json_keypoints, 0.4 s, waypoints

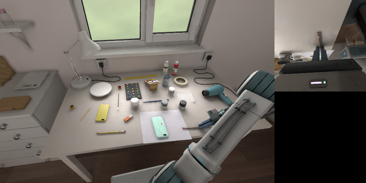R 326 -326 766, 10 70 -70, -99 13 0, 5. Base. Head -11 42. Camera 5 134 1421, 72 -14 -67, -20 -98 0
{"arm": {"points": [314.6, -410.0, 850.8, 338.4, -327.2, 766.4, 313.6, -323.9, 766.4]}, "base": [0.0, 0.0, 0.000], "head": [-0.197, 0.740]}

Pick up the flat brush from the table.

{"arm": {"points": [314.6, -409.4, 853.4, 336.2, -326.4, 768.8, 316.0, -323.7, 768.8]}, "base": [-0.1, 0.0, 0.000]}
